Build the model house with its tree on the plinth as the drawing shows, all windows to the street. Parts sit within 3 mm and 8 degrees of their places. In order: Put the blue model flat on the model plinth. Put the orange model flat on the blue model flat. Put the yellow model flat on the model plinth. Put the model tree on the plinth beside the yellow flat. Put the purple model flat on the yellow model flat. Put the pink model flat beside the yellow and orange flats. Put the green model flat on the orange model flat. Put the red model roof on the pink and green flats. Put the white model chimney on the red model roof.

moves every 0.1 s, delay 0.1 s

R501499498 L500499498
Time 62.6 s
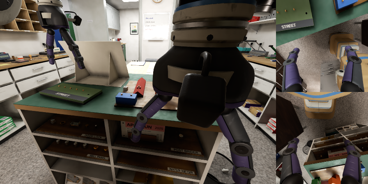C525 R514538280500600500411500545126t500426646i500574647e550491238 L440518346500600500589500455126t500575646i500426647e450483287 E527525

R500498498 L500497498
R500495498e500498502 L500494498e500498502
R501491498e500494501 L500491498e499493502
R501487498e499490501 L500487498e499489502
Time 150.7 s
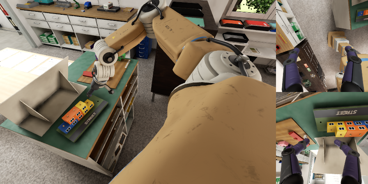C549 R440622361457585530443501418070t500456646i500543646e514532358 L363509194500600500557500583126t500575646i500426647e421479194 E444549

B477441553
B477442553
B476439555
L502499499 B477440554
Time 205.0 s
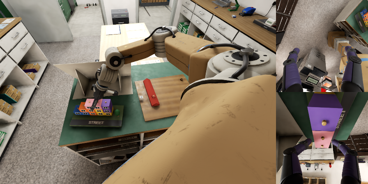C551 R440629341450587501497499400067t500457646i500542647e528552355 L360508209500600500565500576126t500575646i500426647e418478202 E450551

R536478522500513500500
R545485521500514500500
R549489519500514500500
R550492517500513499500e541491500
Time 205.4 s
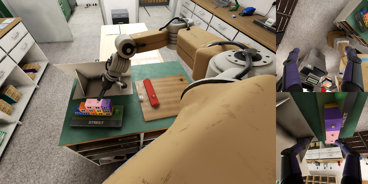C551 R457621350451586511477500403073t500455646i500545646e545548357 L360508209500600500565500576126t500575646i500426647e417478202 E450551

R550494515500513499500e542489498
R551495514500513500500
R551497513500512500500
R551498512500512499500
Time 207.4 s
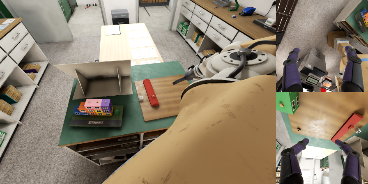C551 R569626373479587545409500458073t500455646i500545646e611528308 L359508210500600500565500576126t500575646i500426647e416478203 E450551

R550514498500512500500e506507484
R546515495500511500500
R539516493500509499500
R530514492500508499500
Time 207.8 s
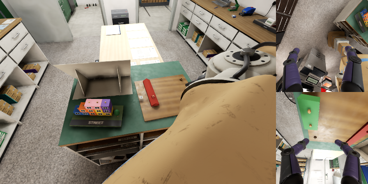C551 R590633372486587548404500473073t500455646i500545646e613531303 L359508210500600500565500576126t500575646i500426647e416478203 E450551

R516508495
R506502497
R501499498
hold
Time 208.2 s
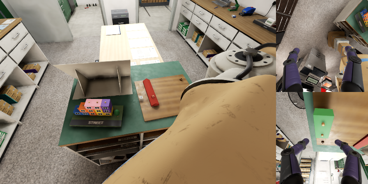C551 R596637371489587549402500478073t500455646i500545646e613533302 L359508210500600500565500576126t500575646i500426647e416478203 E450551

hold
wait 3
R499498498
hold
hold
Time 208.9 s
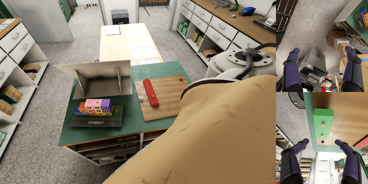C551 R596637371489587549402500478073t500455646i500545646e613532302 L359508210500600500565500576126t500575646i500426647e416478203 E450551

hold
R500507496501501500500t500506500i500495500
R499516493501502500500
R499518494t500505500i500495500
R500517497
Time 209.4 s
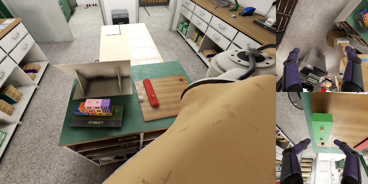C551 R595642369490586550402500480064t500460646i500541646e613537302 L359508210500600500565500576126t500575646i500426647e416478203 E450551

R500518499t500507499i500489499
R500516499t500503500i500495500
R500509499t500499500i500500501
R500503498i500504501
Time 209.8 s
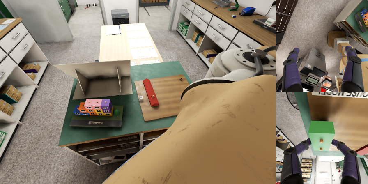C551 R595649370490586550402500480054t500464646i500535647e613542304 L359508210500600500565500576126t500575646i500426647e416478203 E450551

Ri500503500
hold
hold
Rt500505501i500495500
hold
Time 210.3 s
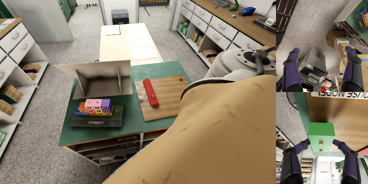C551 R595650369490586550402500480057t500463646i500537647e613542304 L359508210500600500565500576126t500575646i500426647e416478203 E450551

Rt500505500i500495500
Rt500505500i500495500
Rt500501500i500495500
Ri500495500
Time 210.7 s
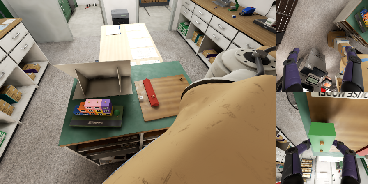C551 R595650369490586549402500480046t500467646i500530647e613542304 L359508210500600500565500576126t500575646i500426647e416478203 E450551

Rt500502500i500498500
Rt500509498i500490497
Rt500515496i500481494
Rt500518495i500475492
R500496499
R500485501500498500500t500518495i500475492
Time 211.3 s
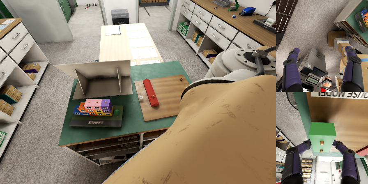C551 R595650369490586549402500480042t500470646i500529646e613542304 L359508210500600500565500576126t500575646i500426647e416478203 E450551

R498473503500496501500e501482497 Le500501500
R485466503499491502500e500477499
R473464501499486502500e499475500
R463467497500484502500
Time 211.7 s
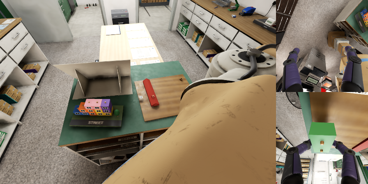C551 R591639371484587547405499470042t500470646i500529646e613532303 L359508209500600500565500576126t500575646i500426647e416478203 E450551

R456471493500484503500
R455475490499485503500
R454477489499485503500
R453479490499485503500
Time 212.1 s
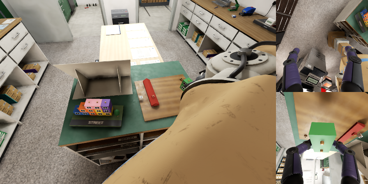C551 R572627368471586541414495449042t500470646i500529646e612525305 L359508210500600500565500576126t500575646i500426647e416478203 E450551

R452480490500485504500
R452481490500485503500e495500513
R452481491500485503500e494502516
R451481492500486503500e492504520
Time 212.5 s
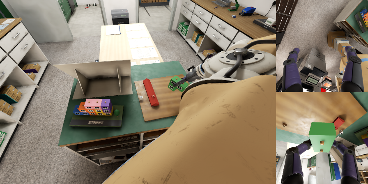C551 R551619364459585533428492431042t500470646i500529646e610524310 L359508210500600500565500576126t500575646i500426647e416478203 E450551

R451482493500487502500
R451482494500487502500
R450482494500486502500
R449483494501486502500
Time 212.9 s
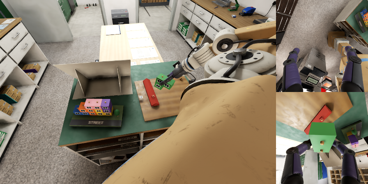C551 R529612361451584523443490418042t500470646i500529646e605526322 L359508210500600500565500576126t500575646i500426647e416478203 E450551

R450484495501488502500
R449484496501488502500
R450485497501489501500
R449485496501489501500
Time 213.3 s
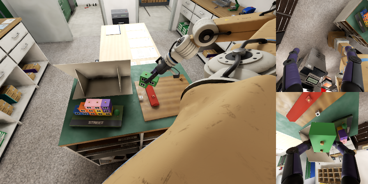C551 R508606360446583515460490409042t500470646i500529646e594532336 L359508209500600500565500576126t500575646i500426647e416478202 E450551

R448486496502489501500
R449488496502491500500
R448489495502492499500
R447490494502492499500e445513526
